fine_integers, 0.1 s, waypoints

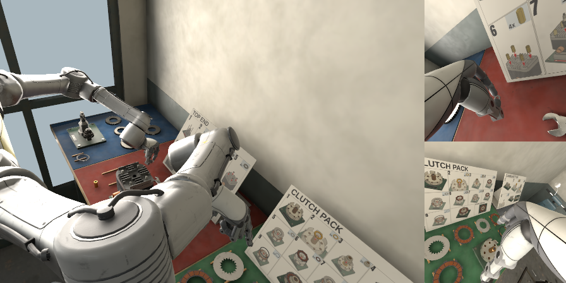R 504 -441 1171, 0 0 -100, 51 -86 0, 74, tips 9 -10 133, 16 112 134, 7 47 81, -11 43 71. L 625 205 878, 3 2 -100, -86 -50 -3, 0, tips 18 -39 122, 19 -63 124, 7 -47 73, -11 -45 65. Base. Camera 155 -748 1757, 53 62 -58, 80 -59 11
50391,-44143,117089,-30306,-8224,70,7363,871,-1040,13286,1650,11167,13447,694,4719,8055,-1055,4319,7103,62494,20488,87777,-27010,15504,-210,39,1769,-3872,12244,1866,-6315,12374,730,-4747,7291,-1125,-4477,6451,0,0,0

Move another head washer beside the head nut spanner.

50412,-44202,117052,-30370,-8140,23,7318,910,-1060,13329,1650,11184,13448,619,4707,8070,-1058,4332,7083,60969,18758,90654,-27013,15504,-207,0,1773,-4280,12115,1882,-5922,12183,728,-4755,7314,-1121,-4399,6400,-48,-69,-6
